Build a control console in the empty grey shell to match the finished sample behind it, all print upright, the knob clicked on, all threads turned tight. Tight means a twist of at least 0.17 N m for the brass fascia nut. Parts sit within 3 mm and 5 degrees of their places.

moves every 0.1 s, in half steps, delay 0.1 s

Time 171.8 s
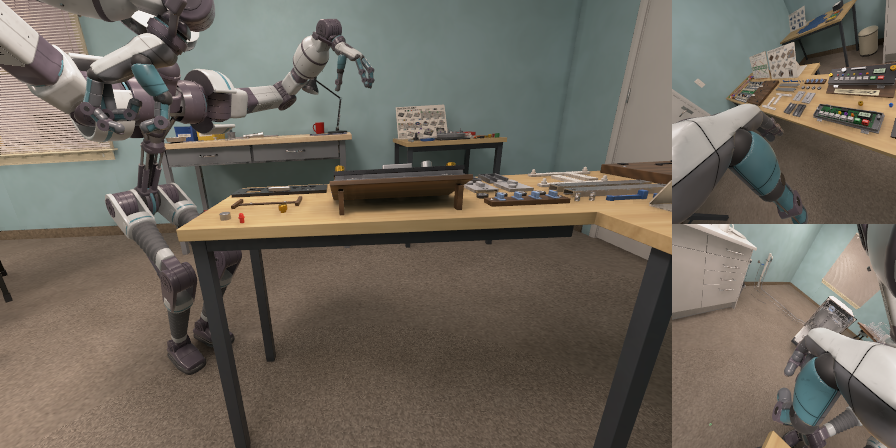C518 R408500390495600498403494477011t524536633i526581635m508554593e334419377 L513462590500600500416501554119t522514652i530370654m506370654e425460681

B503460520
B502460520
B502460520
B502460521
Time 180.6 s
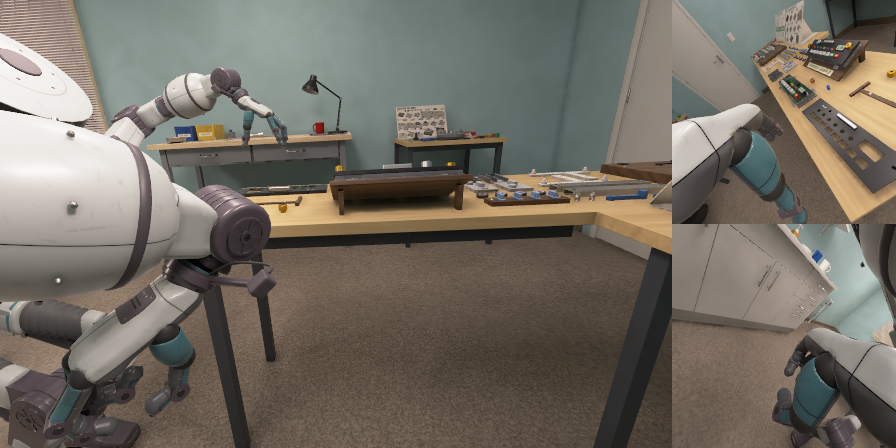C518 R436581316483598497425485435011t524536633i526581635m508554593e394491263 L429512541501600500400501508119t522514652i530370654m506370654e296489566

R482612516499510498500e527548505
R482616516501512497500e528550506
R482614516501512497500e528554511
R482614516501512497500e525554510
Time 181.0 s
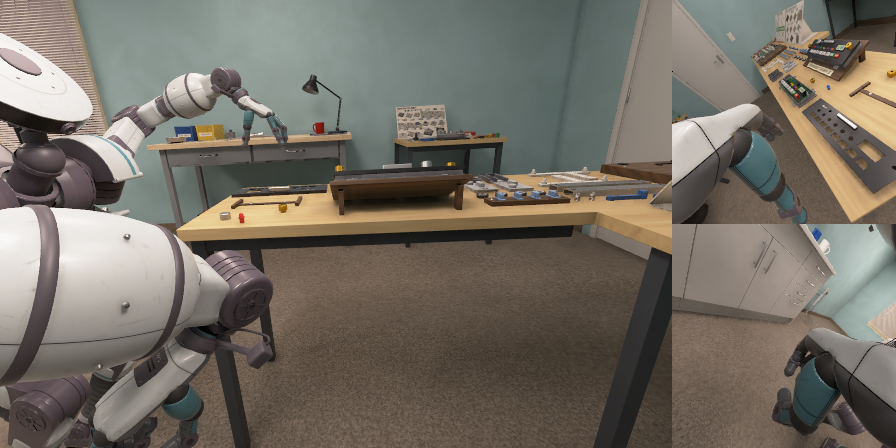C518 R432606319484599497420485442011t524536633i526581635m508554593e400503265 L429512541501600500400501508119t522514652i530370654m506370654e296489566

R481614519500514496500e527560514
R477612524500514496500e525560513
R473610531500514496500e524564516
R471602540501514494500e525558522
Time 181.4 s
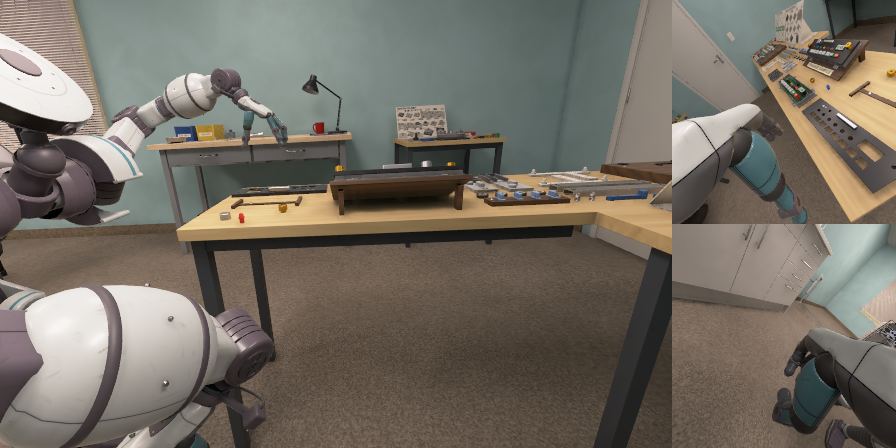C518 R427631324485599497414486450011t524536633i526581635m508554593e407516268 L429512541501600500400501508119t522514652i530370654m506370654e296489566

R464600548501516494500e529560527 L498502501
R461596555500516496500
R457590563500514496500
R454582569502514496500
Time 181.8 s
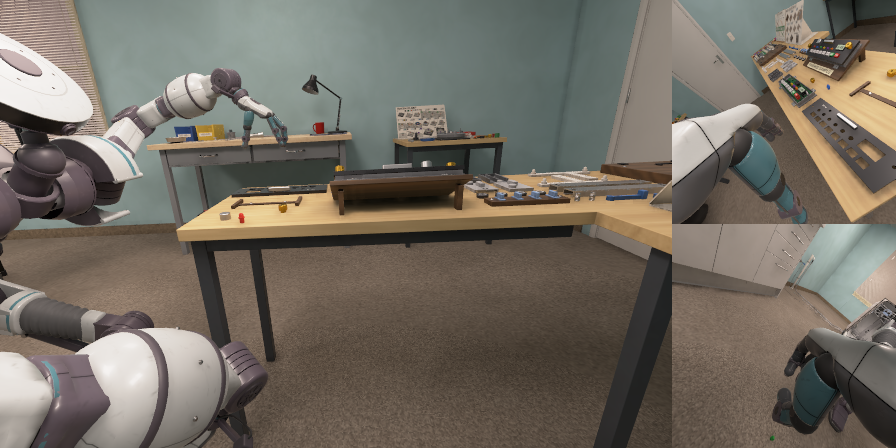C518 R419653335488599497409488461011t524536633i526581635m508554593e413529274 L429512541501600500400501508119t522514652i530370654m506370654e296489566

R452576575502516496500
R452574577501516494500e523560544 L500500500
R450574579501514494500e524560549
R452572577502512496500e519566549
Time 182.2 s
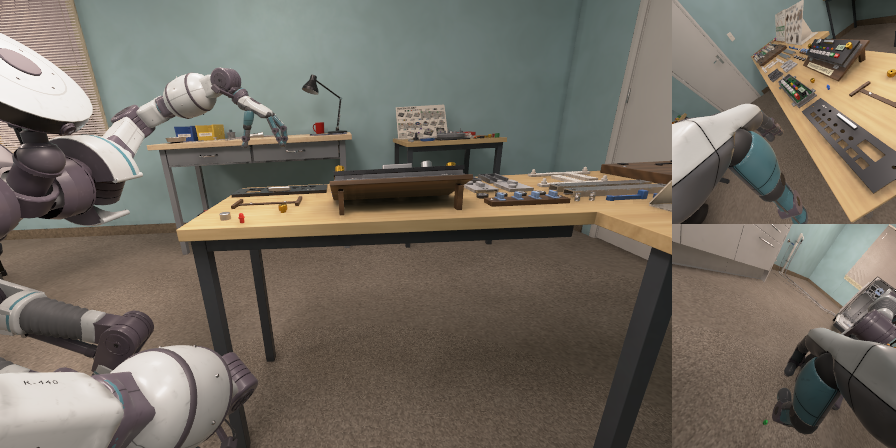C518 R410668349490600498405490470011t524536633i526581635m508554593e419544283 L429512541501600500400501508119t522514652i530370654m506370654e296489566

R451578573502512499500e514572548
R455584568501512497500e508574550
R462592559502512496500e502576548
R470598550502512496500
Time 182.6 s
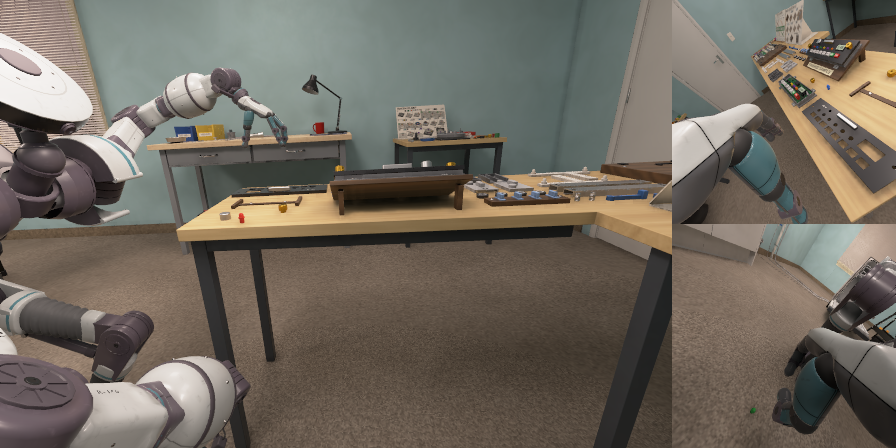C518 R399688367493600498402492480011t524536633i526581635m508554593e423560295 L429512541501600500400501508119t522514652i530370654m506370654e296489566

R479598534502508496500e481584531
R490588518502506496500e467584511
R497568507e470562505
R500542500502502499500
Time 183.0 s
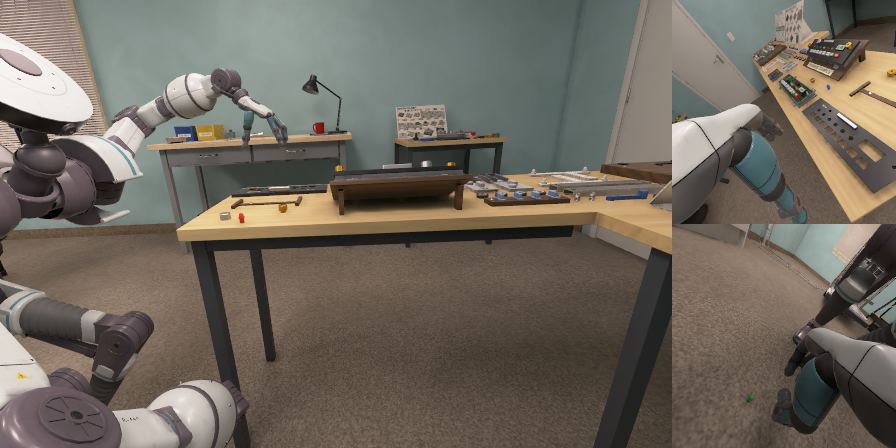C518 R395708373494600499401494486011t524536633i526581635m508554593e419578303 L429512541501600500400501508119t522514652i530370654m506370654e296489566

R502520499502502499500
hold
hold
hold
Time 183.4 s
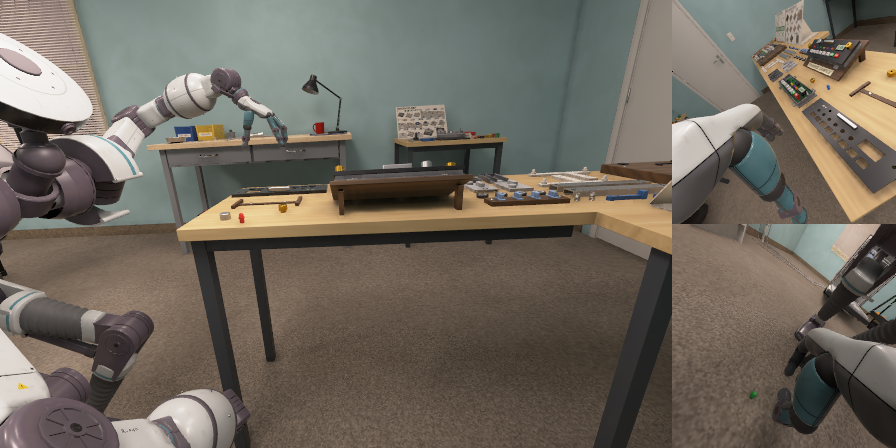C518 R395712373494600500401494487011t524536633i526581635m508554593e417583304 L429512541501600500400501508119t522514652i530370654m506370654e296489566

R499510498
R501524497
R500542496499500498500
R500558493
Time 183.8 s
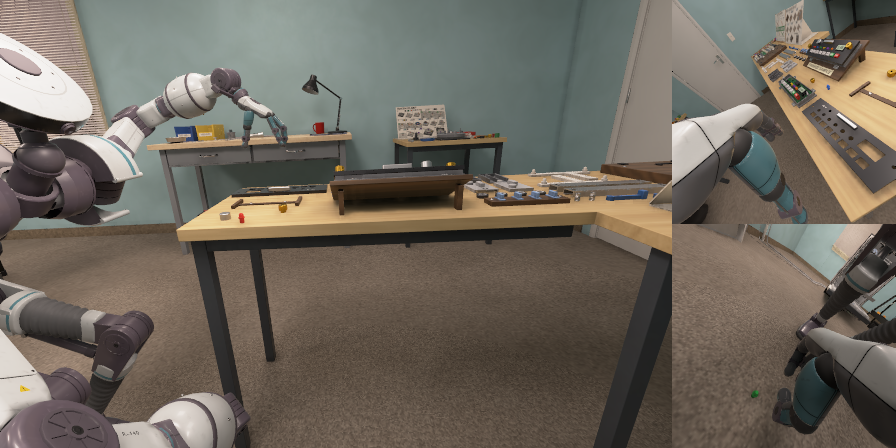C518 R395716373495600500401495487011t524536633i526581635m508554593e416584304 L429512541501600500400501508119t522514652i530370654m506370654e296489566

R497566492
R499562491
R499542494
R501522497
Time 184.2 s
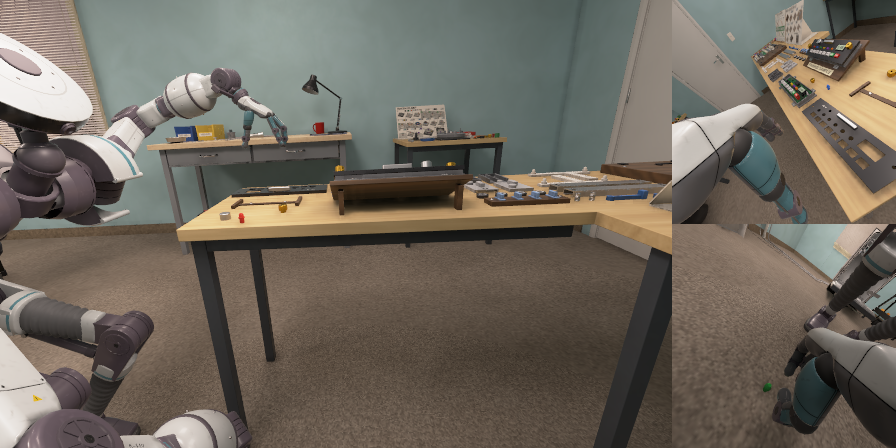C518 R395729371495600499401495487011t524536633i526581635m508554593e413592308 L429512541501600500400501508119t522514652i530370654m506370654e296489566

R502508499
R500502500
hold
hold
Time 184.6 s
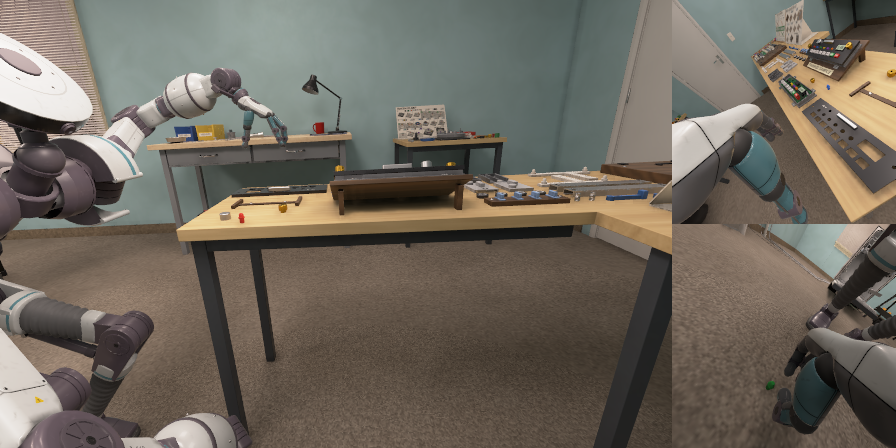C518 R395731371495600499401495487011t524536633i526581635m508554593e412594309 L429512541501600500400501508119t522514652i530370654m506370654e296489566

hold
R499506494
R494512487e487512491
R492524484e474526488
R492534484e474530493
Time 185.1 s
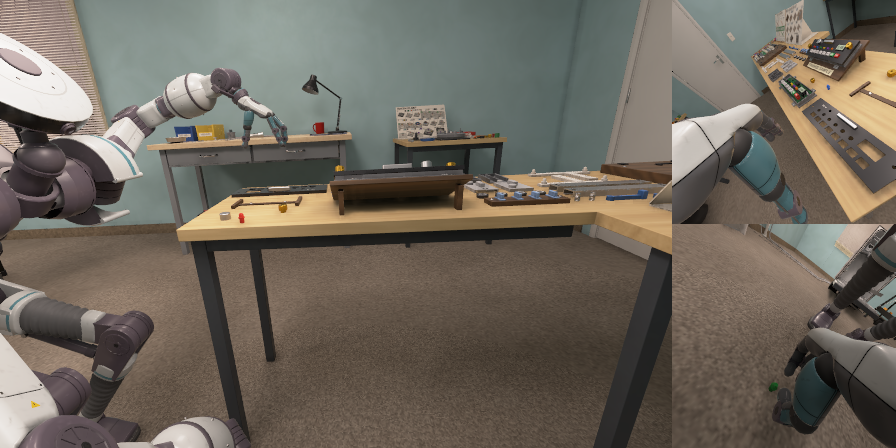C518 R394733369495600499401495487011t524536633i526581635m508554593e411595308 L429512541501600500400501508119t522514652i530370654m506370654e296489566

R497530488
R500518496
hold
R498502501
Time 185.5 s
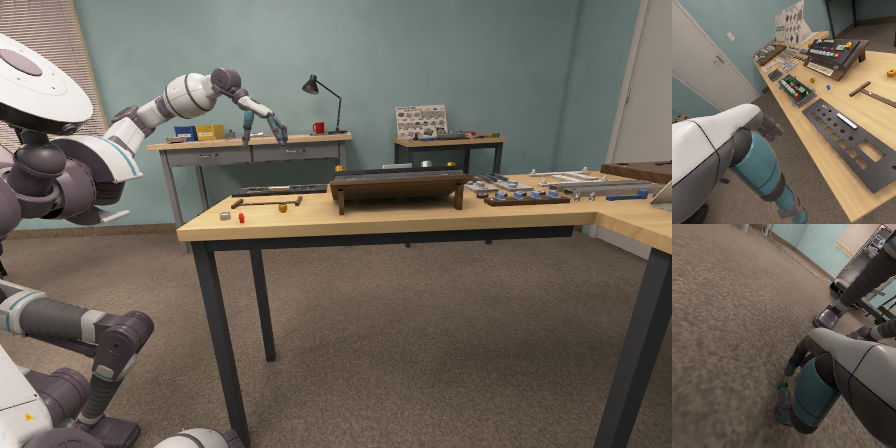C518 R394738367495600499401495487011t524536633i526581635m508554593e407600308 L429512541501600500400501508119t522514652i530370654m506370654e296489566

hold
hold
Rt500502500i500498500
Rt500505500i500495500
hold
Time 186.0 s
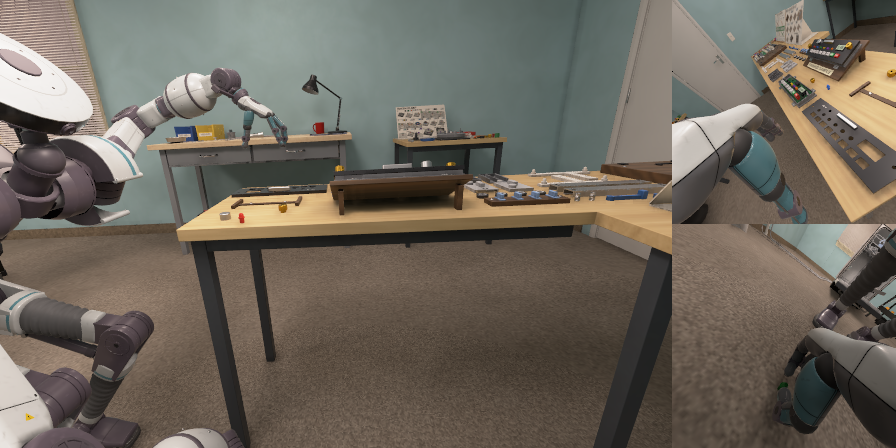C518 R393738367495600499401495487011t524536633i526581635m508554593e407600308 L429512541501600500400501508119t522514652i530370654m506370654e296489566

Ri501495500
Rt500502500i501495500
Ri501495500
Rt500502500i500495500
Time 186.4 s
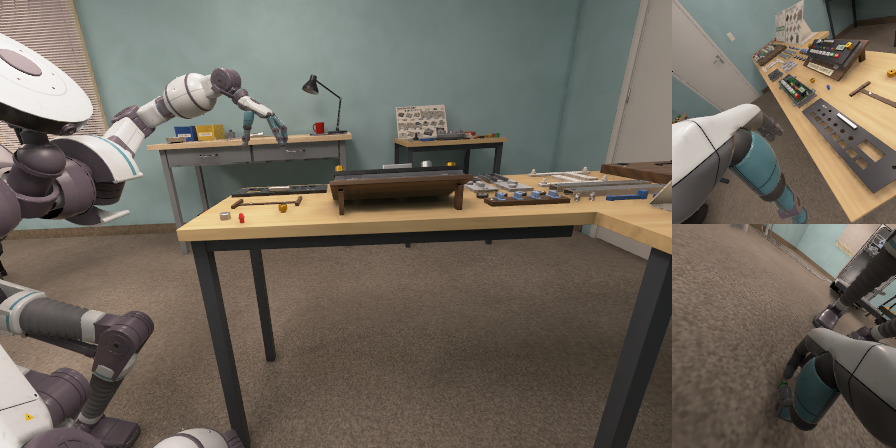C518 R393738367495600499401495487002t524541633i527574635m508554593e407600308 L429512541501600500400501508119t522514652i530370654m506370654e296489566

Rt500503500i500495500
Rt500504500i500495500
Rt500504500i501495500
Rt500500499i500499500
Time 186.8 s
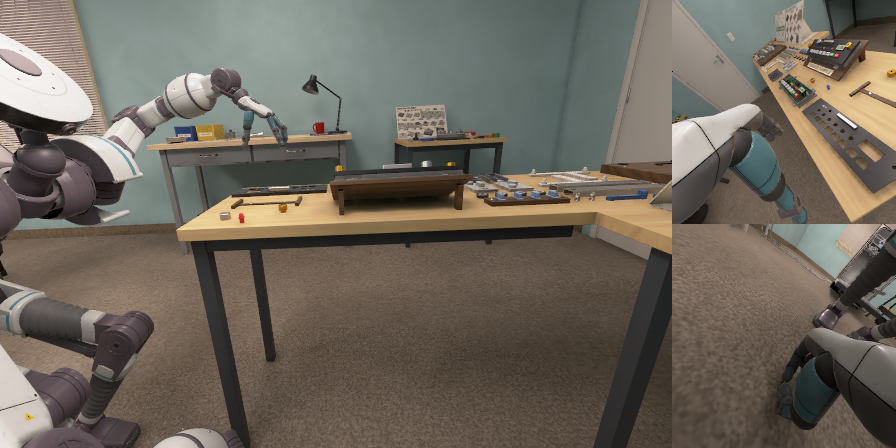C518 R393738367495600499401495487000t524544634i527569636m508554593e407600308 L429512541501600500400501508119t522514652i530370654m506370654e296489566

Rt500502498i500497498m500500499
Rt501505497i501495496m501500496
Rt501507497i501494496
Rm500500496
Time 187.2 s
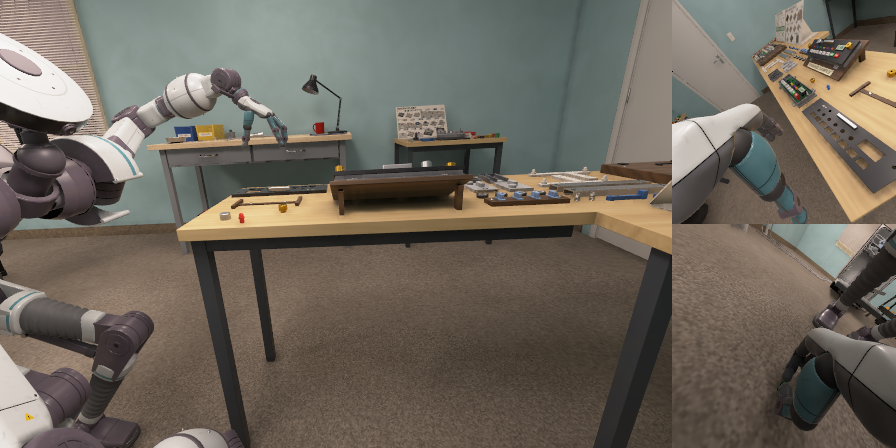C518 R393738367495600499401495487000t524543633i527568636m509554591e407600308 L429512541501600500400501508119t522514652i530370654m506370654e296489566

Ri502493497m500500496
Rm500500496
Rm500500496
hold
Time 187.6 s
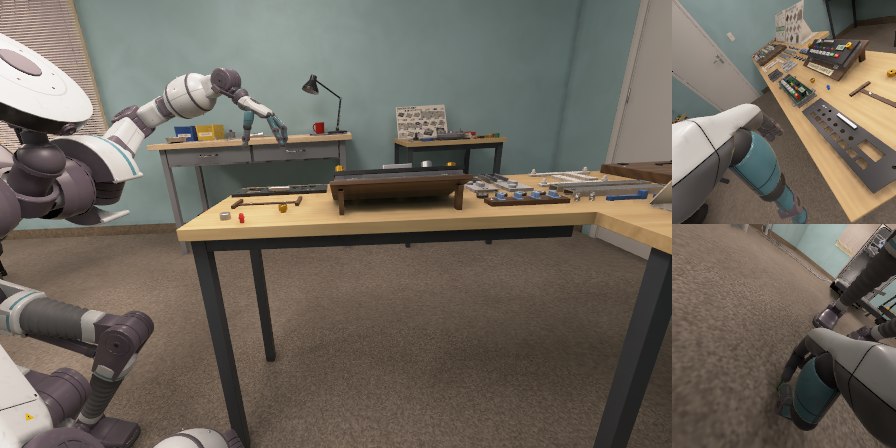C518 R393738367495600499401495487000t524543633i528568636m509554586e407600308 L429512541501600500400501508119t522514652i530370654m506370654e296489566

R500498500i500493496m500500496
R500486500
R500468500m500500496
R502440499498500501500
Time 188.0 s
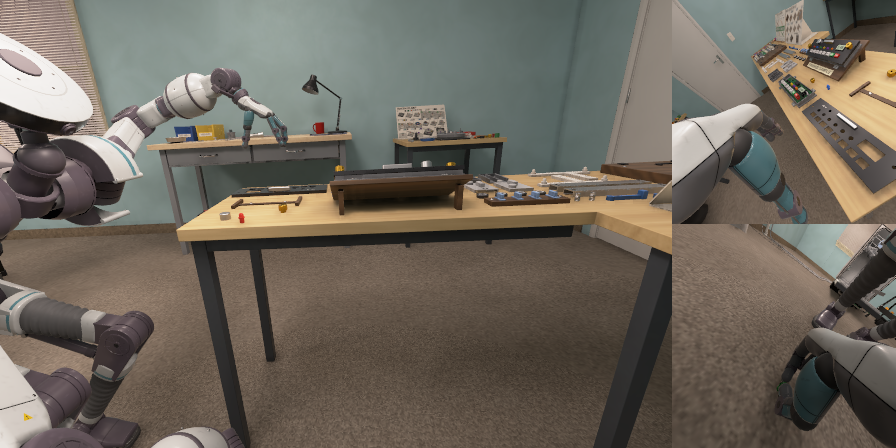C518 R393736367495600499401495487000t524543634i527568636m509554582e407599307 L429512541501600500400501508119t522514652i530370654m506370654e296489566

R502416496m500501498
R505402492500496500500
R509398487501494502500e521432458
R514398482499494503500e520430461
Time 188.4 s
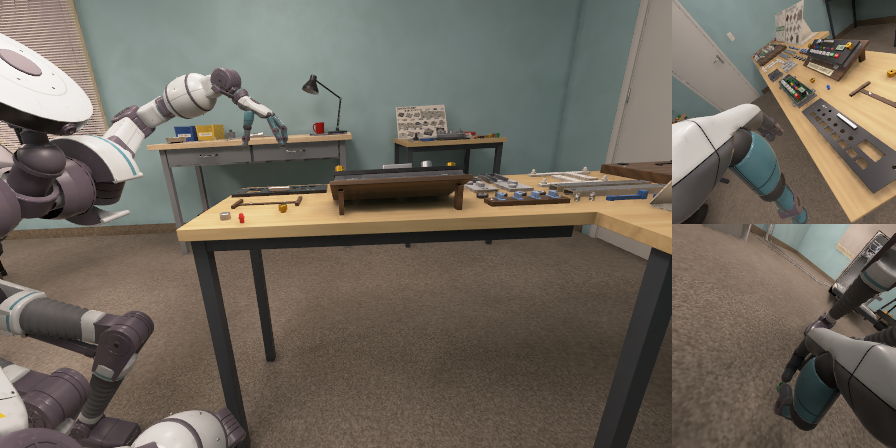C518 R394718366496600499401496485000t524543634i527568636m509555579e411589299 L429512541501600500400501508119t522514652i530370654m506370654e296489566

R520402476498494501500e515432460
R525406468498494501500e508432457
R530408462499494503500e504432457
R536412456499492503500e499432458
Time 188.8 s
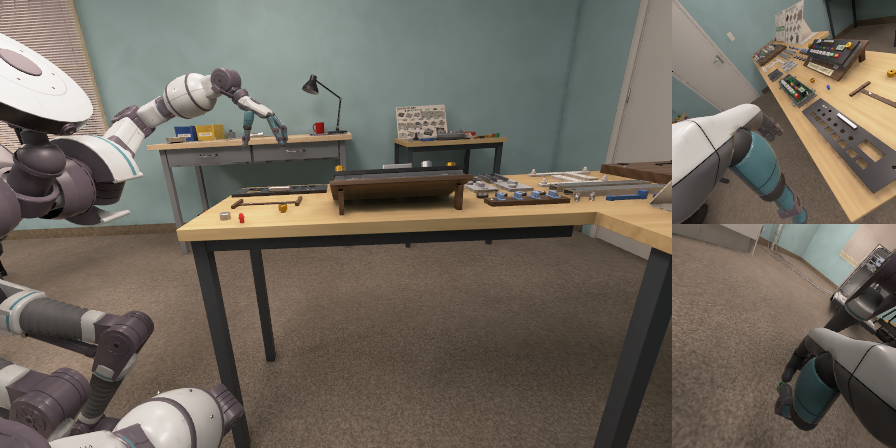C518 R399696361496600499402496481000t524543634i527568636m509555579e414573290 L429512541501600500400501508119t522514652i530370654m506370654e296489566

R542418450498492501500e497434457
R544422446498492501500e493436459
R547424442499492503500e490438461
R548426441498490501500
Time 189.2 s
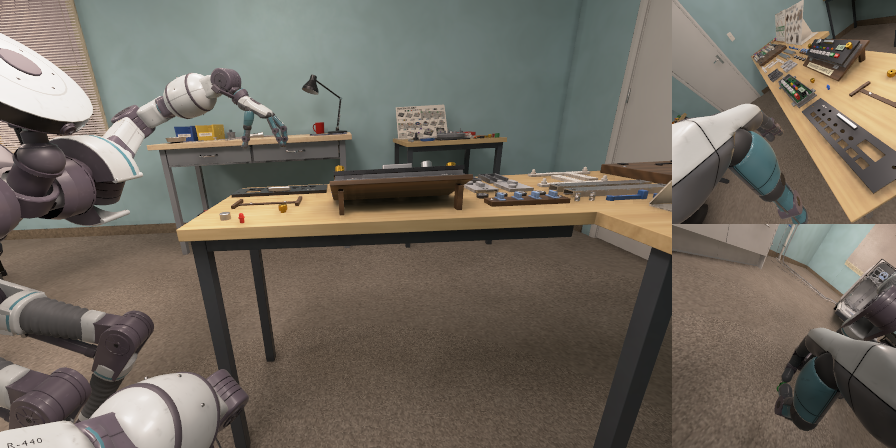C518 R407678350496600499403495475000t524543634i527568636m509555579e413559280 L429512541501600499400501508119t522514652i530370654m506370654e296489566

R548426441498490501500
R549424443498492501500
R549422446498492501500
R545420451498490501500e486440474
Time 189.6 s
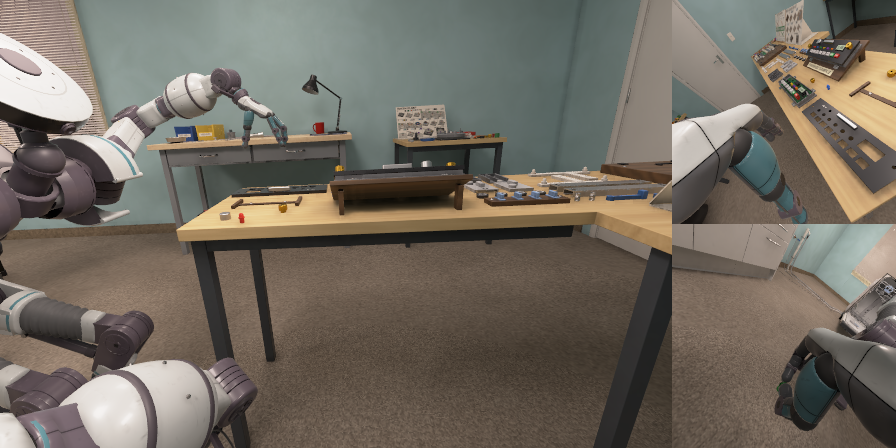C518 R418661337495600499405495469000t524543634i527568636m509555579e409546271 L429512541501600499400501508119t522514652i530370654m506370654e296489566

R543418452498490501500e486440478
R540412458498490501500e484442479
R537408465498490501500e483446480
R536406470497492499500e486444485
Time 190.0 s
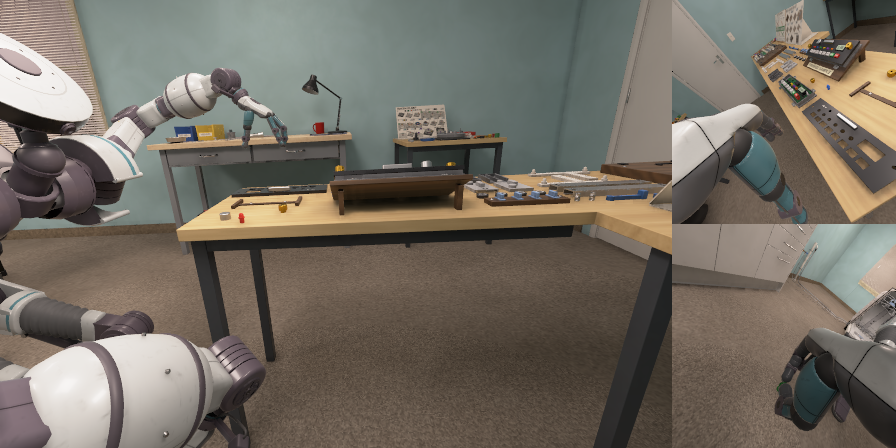C518 R426643328495600499408495462000t524543634i527568636m509555579e404533265 L429512541501600500400501508119t522514652i530370654m506370654e296489566

R533402477497492499500
R527400483498492501500
R525398487498492501500
R524398492498492501500e492450498
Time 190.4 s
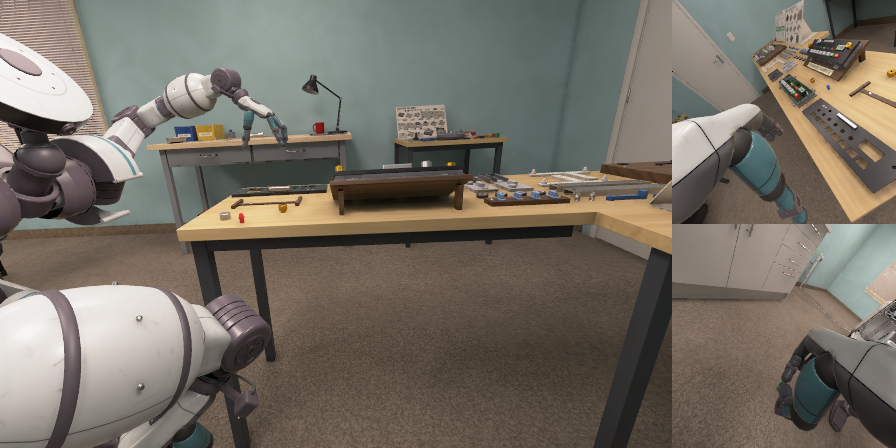C518 R433621323496600498410495456000t524543634i527568636m509555579e400522262 L429512541501600500400501508119t522514652i530370654m506370654e296489566

R523398495498492501500e494448501
R520398494498492501500e490450499
R520398494498492501500e491456501
R522396493498494501500e492456503
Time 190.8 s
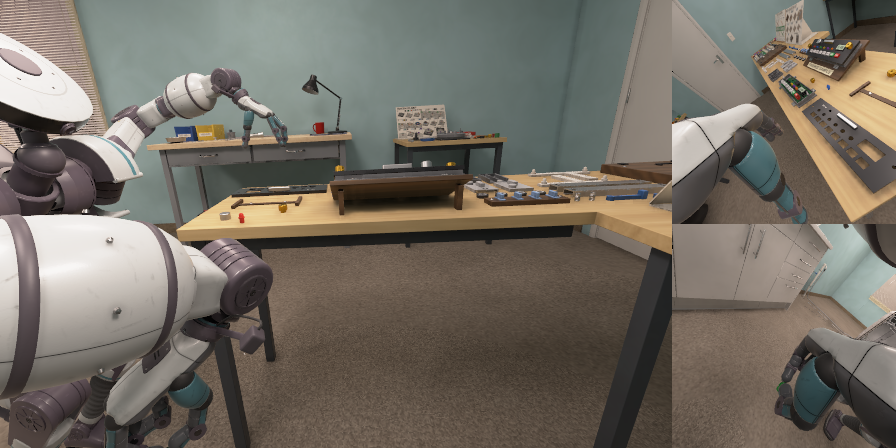C518 R437599322496600497413495451000t524543634i527568636m509555579e398511261 L429512541501600500400501508119t522514652i530370654m506370654e296489566

R520400494499496503500e489454502
R518408496501496502500e494462506
R517422497500496500500e494464506
R512444497e497460511
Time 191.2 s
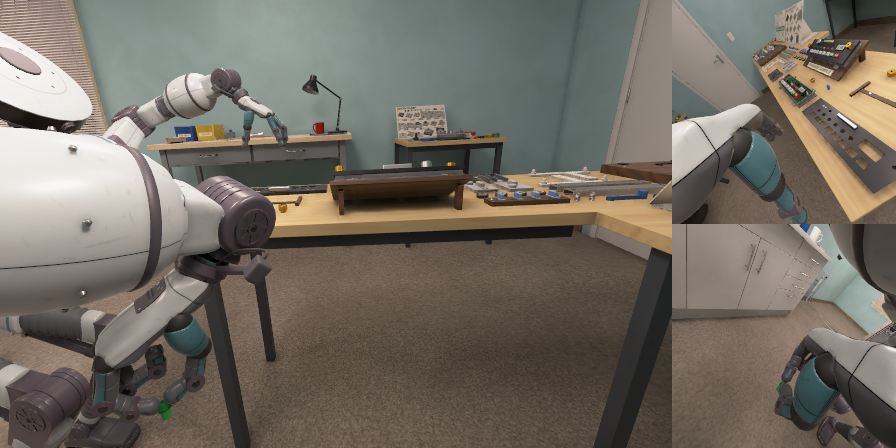C518 R442578321496600497415495448000t524543634i527568636m509555579e395502261 L429512541501600500400501508119t522514652i530370654m506370654e296488566

R511464498498498501500e500466512
R506480499
hold
hold
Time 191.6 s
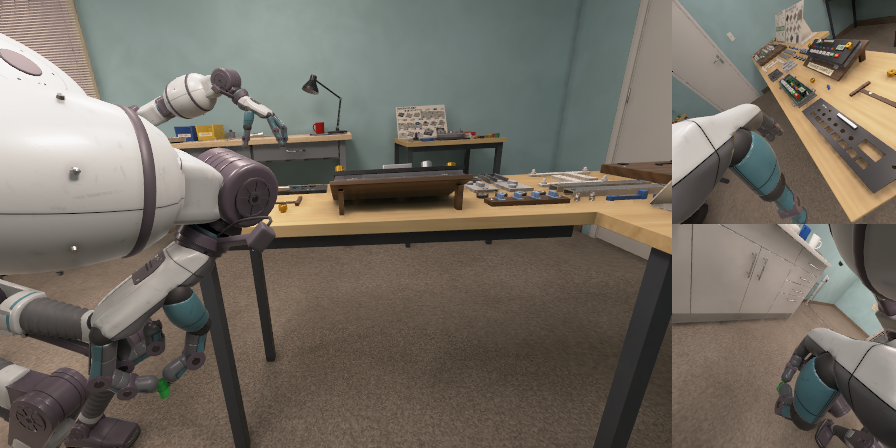C518 R443571320496600497416495447000t524543634i527568636m509555579e394495262 L429512541501600500400501508119t522514652i530370654m506370654e296489566

hold
hold
R500494500e498492501 L498494501e499492498
R500484500e497482502 L498482501e497480499
R498470501e495470503 L497470499e498470501
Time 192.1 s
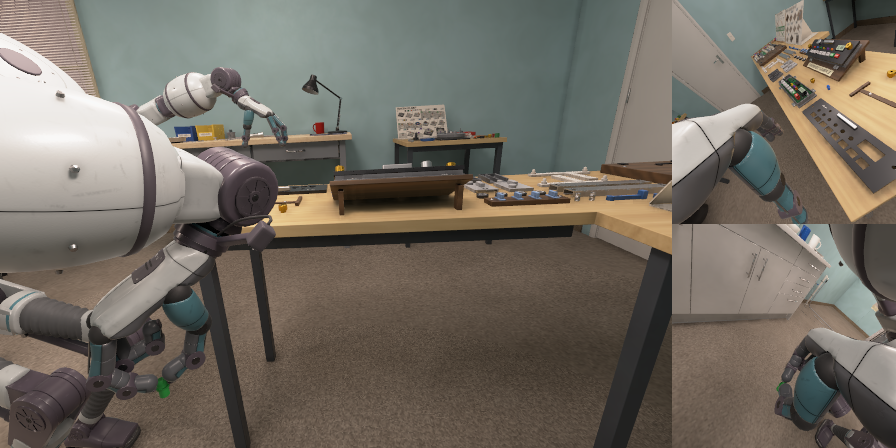C518 R443570320496600497416495447000t524543634i527568636m509555579e394495262 L429511541501600500400501508119t522514652i530370654m506370654e296488566

R498460501e493462504 L497462499e498462504
R498452501e492456505 L497454499e499458506
R500446500499500498500e492452505 L498448501e500456504
R500452500e492456505 L500454500e500458504
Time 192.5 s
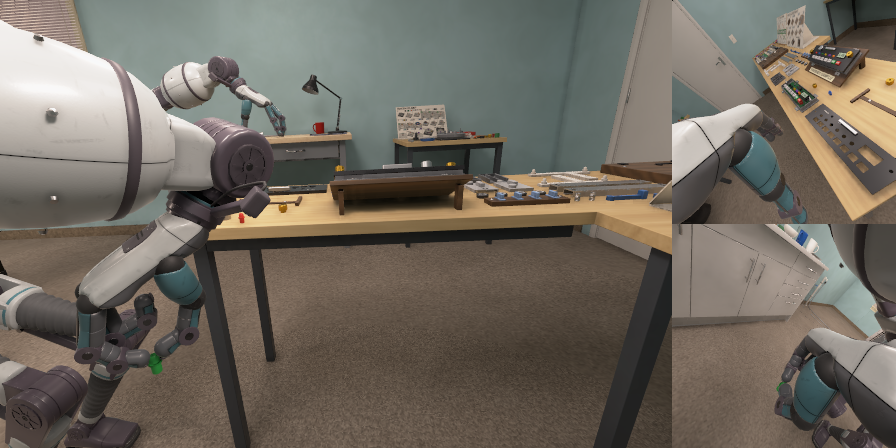C518 R443562320496600497416495447000t524543634i527568636m509555579e393487263 L428503541501600500400501508119t522514652i530370654m506370654e295480567

R500460500e493460504 L500458500e499462506
R500464500e493462504 L500464500502500499500e497462507
R500460500e493458504 L500462500e497460507
R500458500e492456505 L500458500e499458506
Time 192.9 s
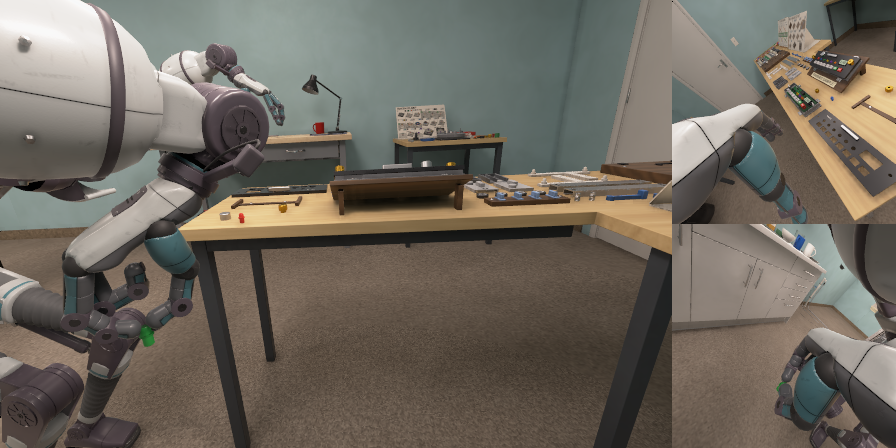C518 R443552320496600496415495447000t524543634i527568636m509555579e391477264 L428493541501600500400501508119t522514652i530370654m506370654e295472568

R500460500e493460504 L500460500e499460506
R500464500e493460504 L502464499e499462506
R500464500e493460504 L502464499e499462506
R500466500e494462506 L500464500e499464506
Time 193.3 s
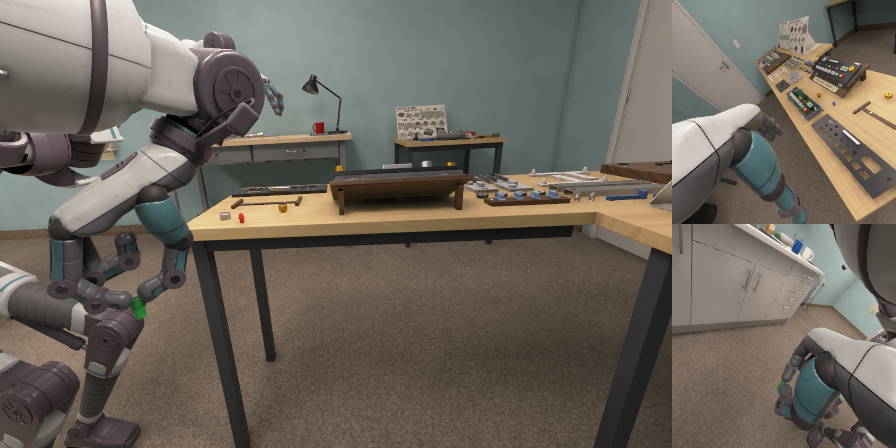C518 R443542320496600496415495447000t524543634i527568636m509555579e390468266 L428484541501600500400501508119t522514652i530370654m506370654e296462569

R501466502502500499500e494462506 L500466500e499464506
R501464502e493462504 L500464500e499464506
R500464500e496462505 L500464500e499464506
R500462500e496462505 L502464499e501464506
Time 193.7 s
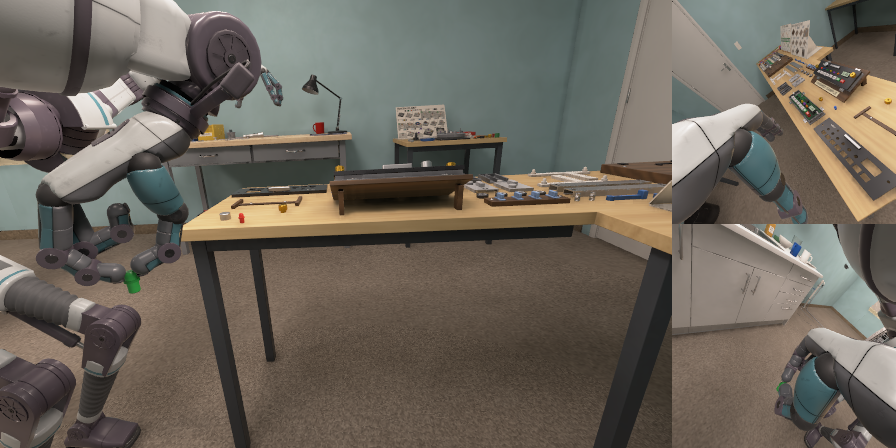C518 R443534321497600497415496447000t524543634i527568636m509555579e389460267 L428475541501600500400501508119t522514652i530370654m506370654e296454570

R500462500e496462505 L502462499e501462506
R502462499e497458507 L500462500e500460504
R502462499e497458507 L500462500e500460504
R500466500e498460508 L503464501e502460503
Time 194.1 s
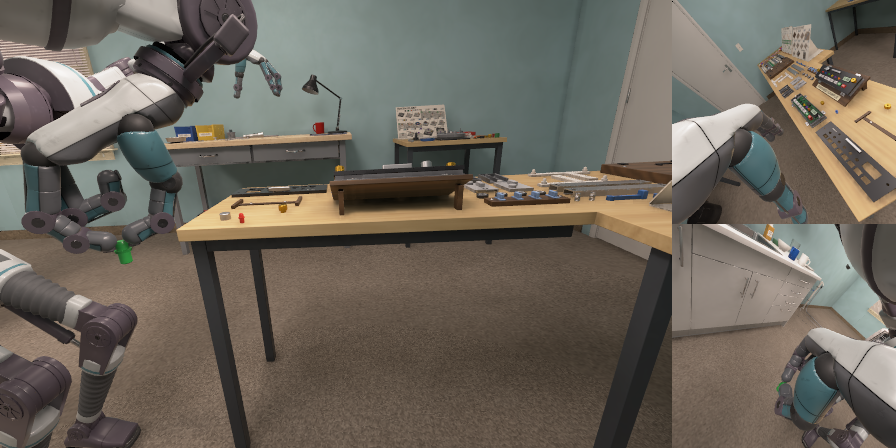C518 R443526320497600497415496447000t524543634i527568636m509555579e388451268 L428467541501600500400501508119t522514652i530370654m506370654e296446571

R500472500e500462507 L504472500e502462503
R500482500e501472506 L503482501e500472504
R500494500501500502500 L502492499498500501500e501484502
R500500500 L500500500
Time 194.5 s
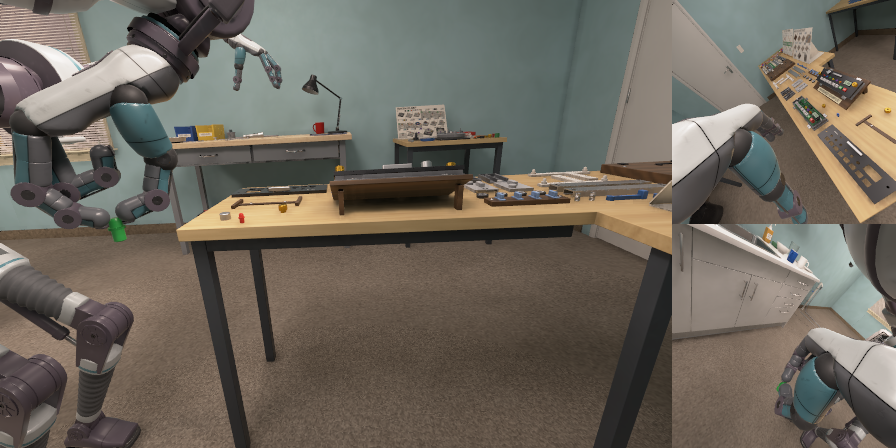C518 R443521320496600497415495447000t524543634i527568636m509555579e387443269 L429462541501600500400501508119t522514652i530370654m506370654e297438572

hold
hold
hold
hold
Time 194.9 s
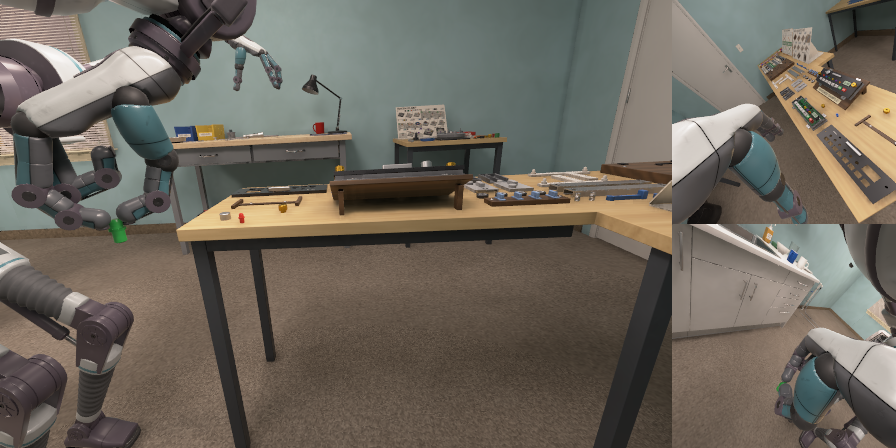C518 R443521320496600497415495447000t524543634i527568636m509555579e388443269 L429462541500600500400500508119t522514652i530370654m506370654e297438572

hold
B500501499
B500503499
B500504498
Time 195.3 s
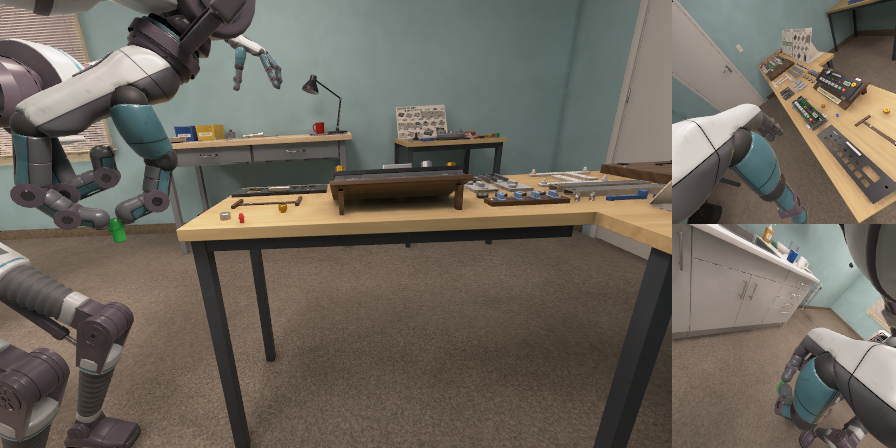C518 R443521320496600498415495447000t524543634i527568636m509555579e387443270 L429462541501600500400501508119t522514652i530370654m506370654e297438572

B500505498
B500506497
B499507496
B499508495
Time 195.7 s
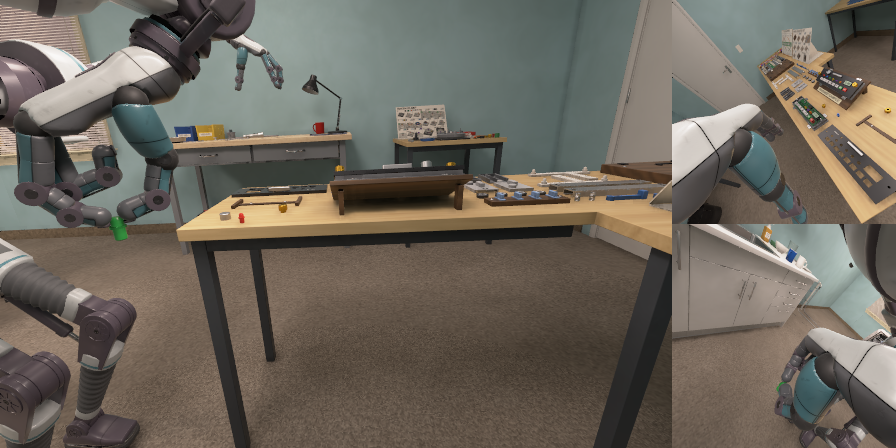C518 R443521322496600497415495448000t524543634i527568636m509555579e387443271 L430462542501600500400501509119t522514652i530370654m506370654e298438575

L500498500 B500510495
B500511495
R501500502498500501500 B500512494
B499512494
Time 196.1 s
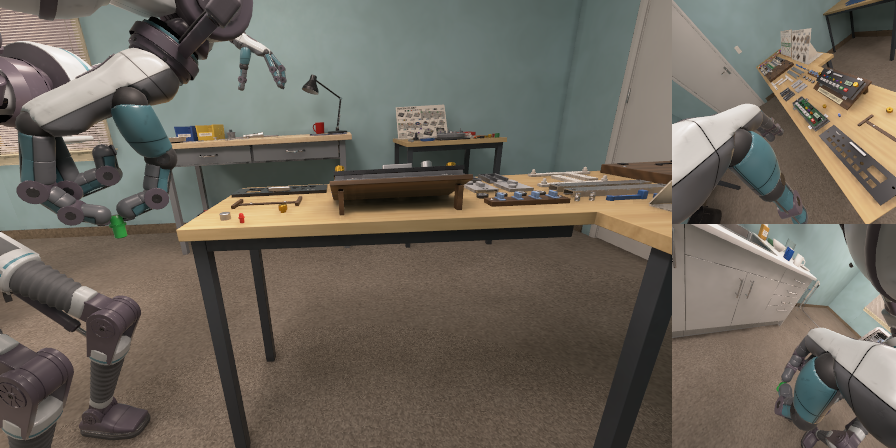C518 R441521324496600497414495449000t524543634i527568636m509555579e385443274 L432462544500600500401501511119t522514652i530370654m506370654e301438578

B499513493
B499515492
B500516492
B500517492
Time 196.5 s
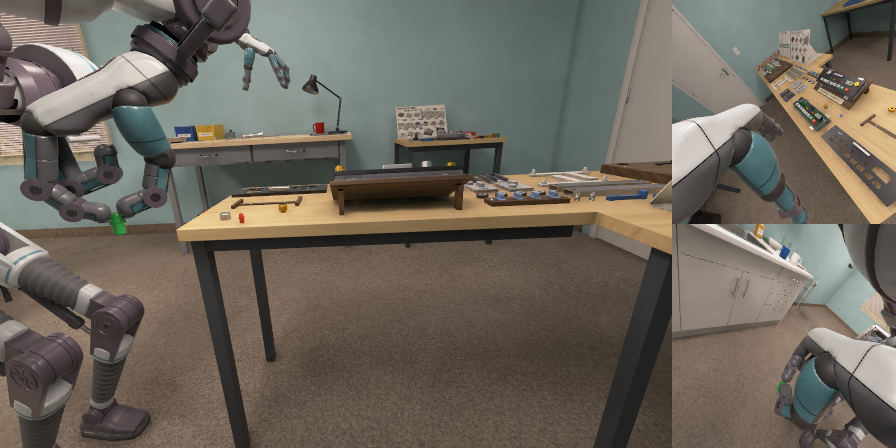C518 R439521326495600497413494451000t524543634i527568636m509555579e382443278 L435462547501600500401501513119t522514652i530370654m506370654e305438584

B500518491
B499519490
B499520489
B499522489
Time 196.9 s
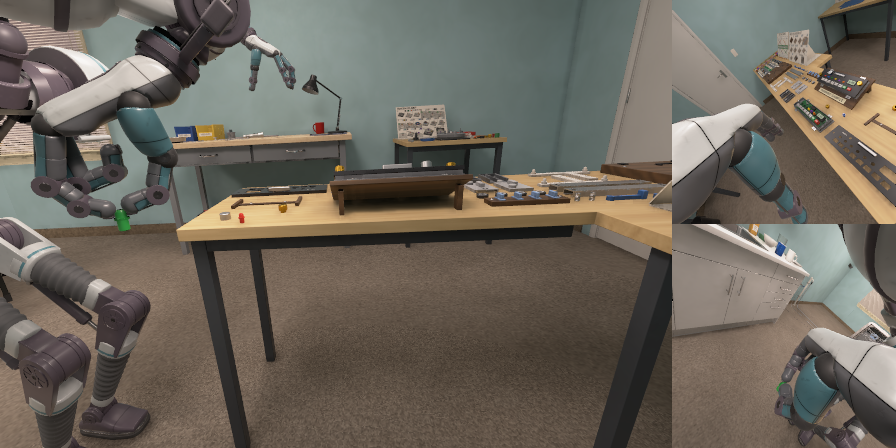C518 R438521330495600497412494453000t524543634i527568636m509555579e379443283 L440462551500600500401500516119t522514652i530370654m506370654e310438591

B499523489
L501502502 B499523489
B500524488
B500525487
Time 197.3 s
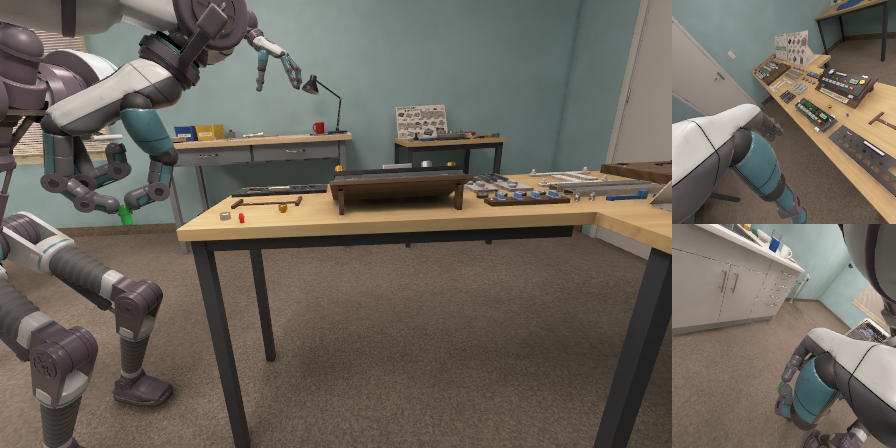C518 R435521335495600497410494456000t524543634i527568636m509555579e375443290 L445462556500600499402501519119t522514652i530370654m506370654e316438600

B499526486
B499526486
B499527486
B499529486
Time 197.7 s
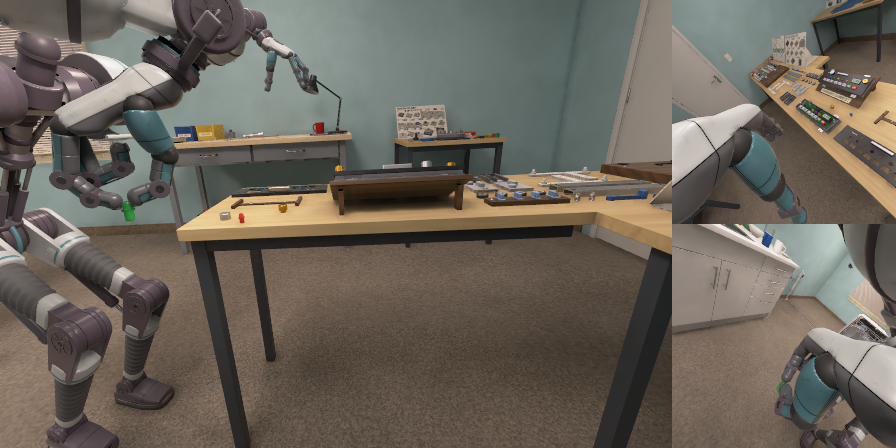C518 R433521340495600497408494460000t524543634i527568636m509555579e371443297 L452462560500600500403501523119t522514652i530370654m506370654e325438610

B499530485
B499530484
B499531484
B499532484
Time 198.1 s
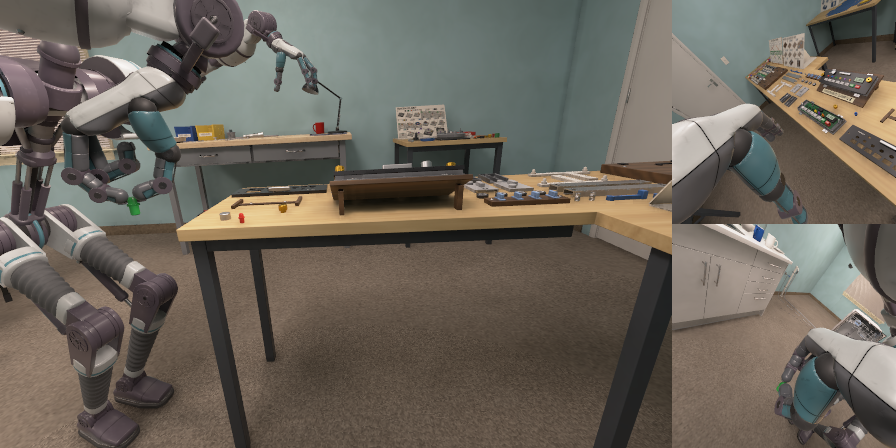C518 R430521347495600498407494465000t524543634i527568636m509555579e367443306 L460462565500600499404501528119t522514652i530370654m506370654e335438621

B499532484
B499533483
B499534483
B500535482
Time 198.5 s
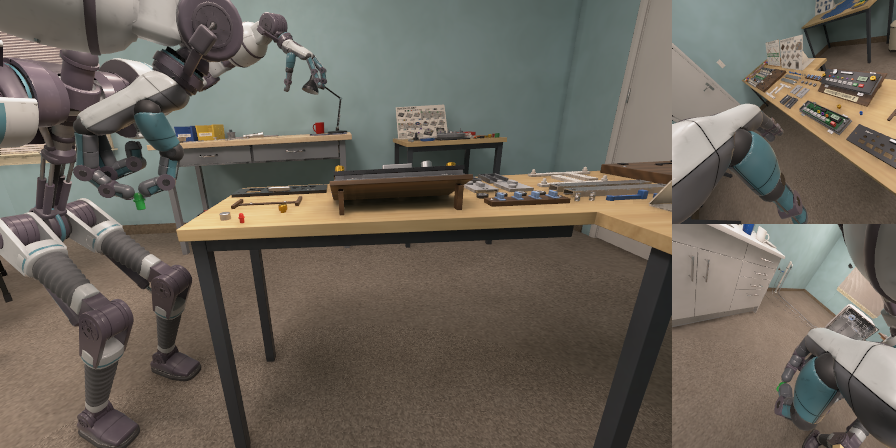C518 R428521354495600498405494469000t524543634i527568636m509555579e362443317 L468462571500600500405501533119t522514652i530370654m506370654e346438632

B500535482
B499535482
B499536482
B499537481
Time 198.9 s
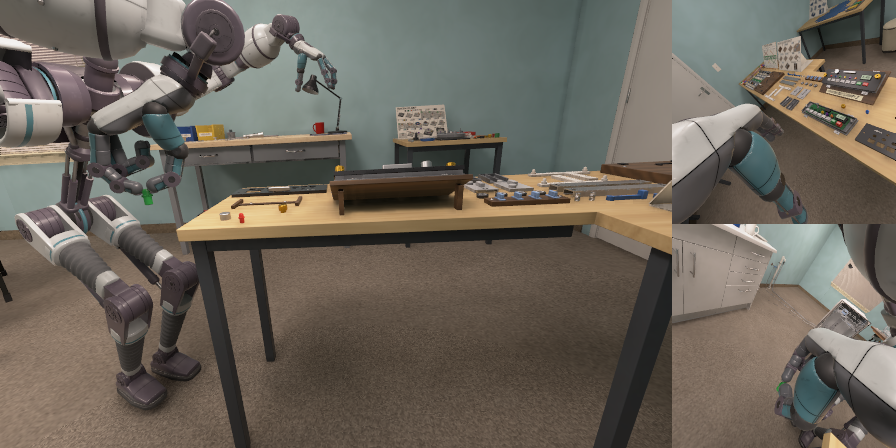C518 R426521361495600498403494475000t524543634i527568636m509555579e358443328 L478462576500600500407500538119t522514652i530370654m506370654e360438644

B499538481
B499538481
B499538480
B499538480
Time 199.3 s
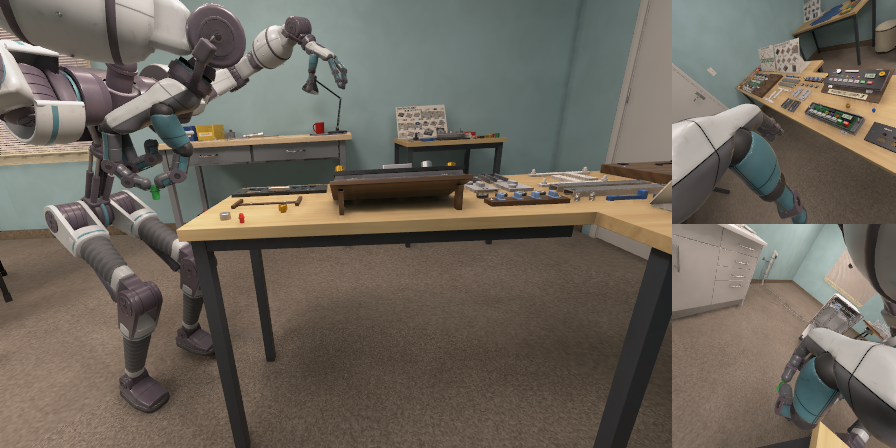C518 R424521369495600499402494479000t524543634i527568636m509555579e355443340 L487462581500600499409501542119t522514652i530370654m506370654e374438656

B499539480
B499540480
B499540479
B499540479
